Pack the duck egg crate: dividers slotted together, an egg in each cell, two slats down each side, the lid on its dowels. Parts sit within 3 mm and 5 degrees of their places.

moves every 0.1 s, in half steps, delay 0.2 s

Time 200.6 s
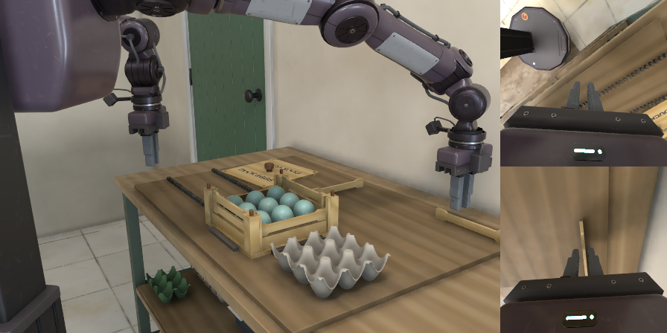C516 R608586477501600501587499549016e543489450 L442567515500600500521500598013e377469519

R509544505500500500484
R510534503
R510518503
R510510503
hold
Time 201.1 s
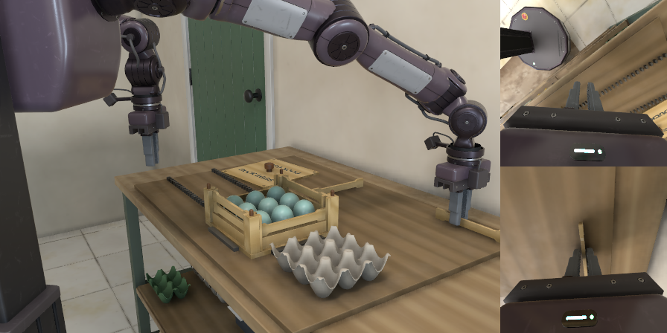C516 R608594477500600500587499549006e540497454 L442567515500600500521500598013e377469519

hold
R510508506499500502500
hold
hold
R510508503
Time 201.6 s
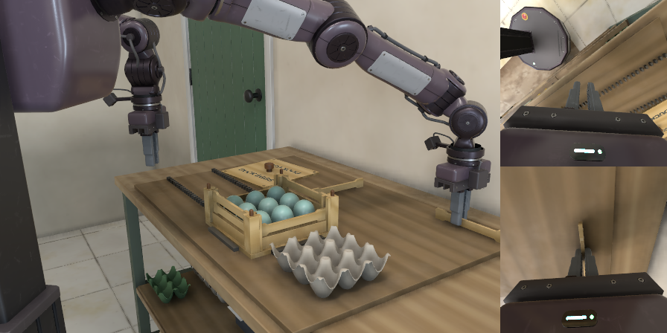C516 R608594477500600500587500549005e539497454 L442567514500600500521500598013e377469519

hold
hold
R507492504500502500500
R502474501500506500500
R485460498499514502500
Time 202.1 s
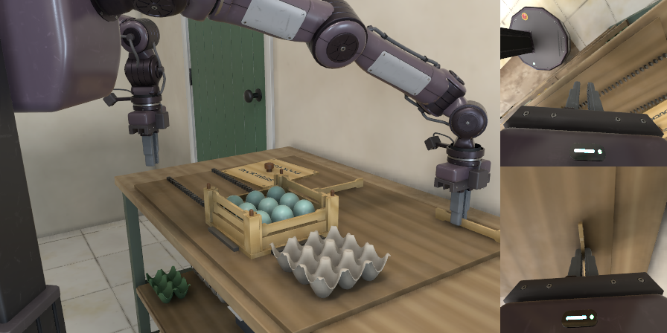C516 R608594477500600500587500549005e539497454 L442567515500600500521500598013e377469519

R464450498499520502500
R453440498500526500500e535436384
R439436494502536501500e520452375
R424434491499546502500
R408444488499552502500
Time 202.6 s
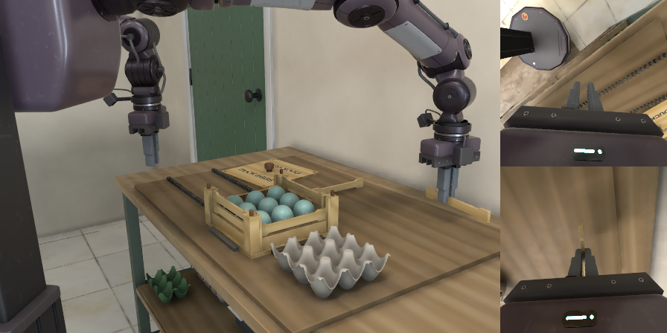C516 R598579476501600500595499532005e547482436 L442567514500600500521500598013e377469519

R390456487499562502500
R374472482501570503500
R369490482501572503500
R368504481500574504500e483494442
R368510481498574503500e486502453
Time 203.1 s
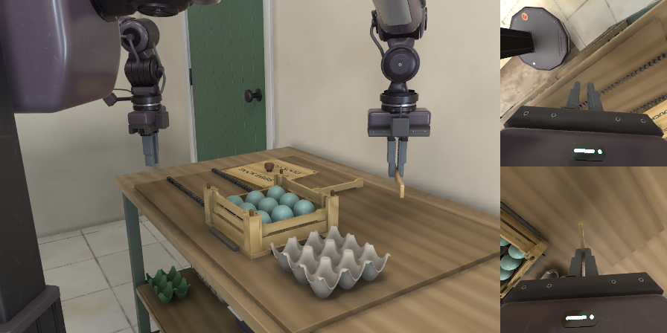C516 R569565471501600501597499476005e546473409 L441567515500600500521500598013e377469519

R371510483498570503500
R382508484501564503500
R400510486501556503500
R432514490498538503500
R464516495498522503500
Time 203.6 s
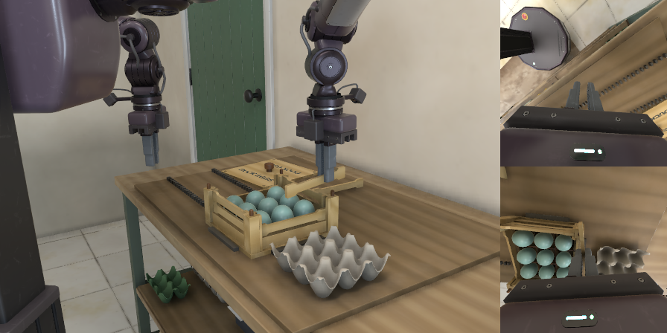C516 R534565466501600501562500422005e543472399 L441567515500600500521500598013e377469519

R487512499
hold
hold
hold
hold
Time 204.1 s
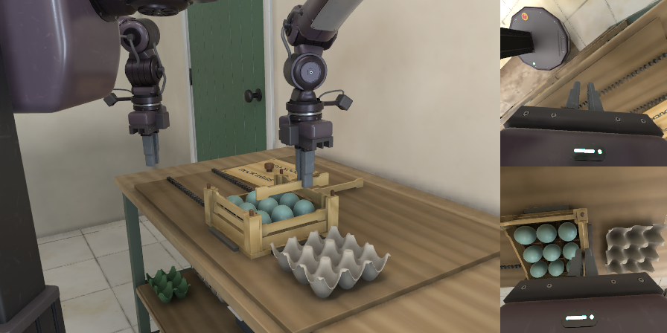C516 R527567465500600500550500413005e543472400 L442567515500600500521500598013e377469519

hold
R499504502
R497502501
R500502500
hold
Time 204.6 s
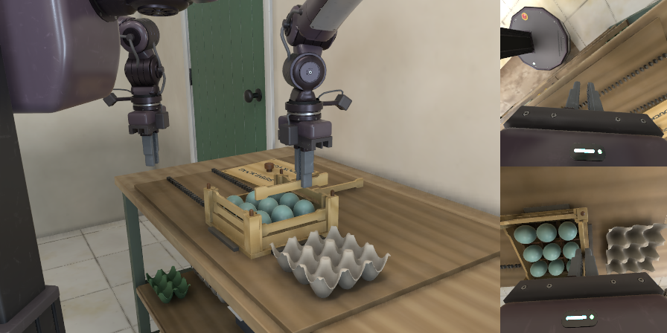C516 R526567465500600500550500413005e543472400 L442567515500600500521500598013e377469519

hold
R503514502502500497500
R505524503503500495500
R503528502
R503530502
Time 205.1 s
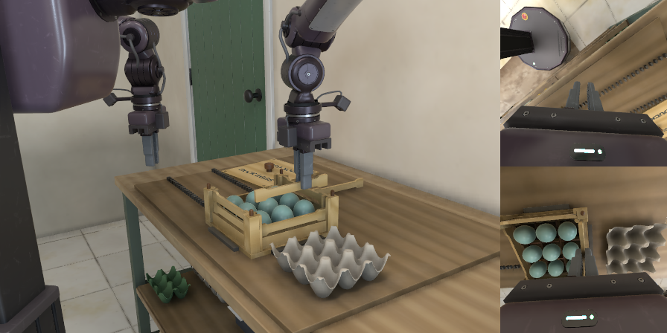C516 R526567465501600501550500413005e543472400 L441567514500600500521500598013e377469519

R503530502
R502528501
R503518502
hold
hold
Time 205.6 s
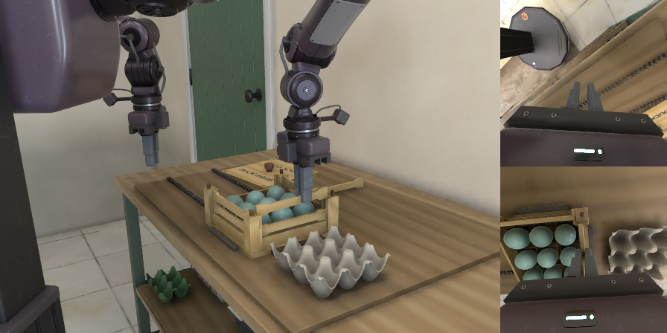C516 R526575465502600501550500414005e544472402 L442567515500600500521500598013e377469519

R502512501499500502500
R502520501498500503500
R503522502498500503500
R503520502499500502511
R502516501
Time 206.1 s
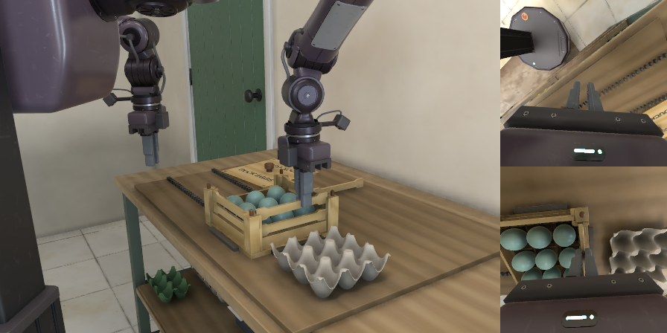C516 R526577465501600501550500414005e545473404 L441567515500600500521500598013e377469519

R502512501
hold
hold
hold
hold
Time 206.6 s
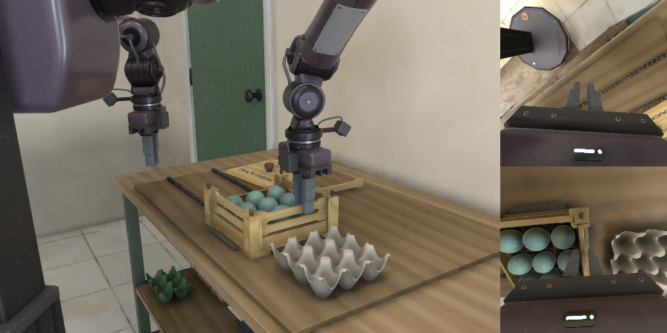C516 R526580465500600501550500414016e545473405 L442567515500600500521500598013e377469519

hold
R503490502
R502476504
R506472513
R514476524
R525488549
R537500572
